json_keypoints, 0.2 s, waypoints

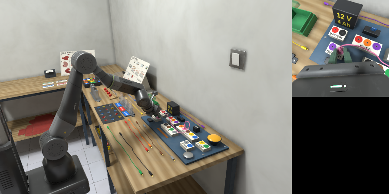R 685 26 851, 58 27 -77, 42 -91 0, 20. Base. Camera 52 -1012 1483, 44 81 -38, 87 -49 -6
{"arm": {"points": [615.1, -6.0, 942.6, 676.9, 44.3, 850.7, 693.4, 8.2, 850.6]}, "base": [0.0, 0.0, 0.000]}

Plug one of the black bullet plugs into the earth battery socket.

{"arm": {"points": [609.1, -8.4, 951.2, 669.2, 43.9, 858.8, 687.8, 3.3, 858.7]}, "base": [0.0, 0.1, 0.000]}
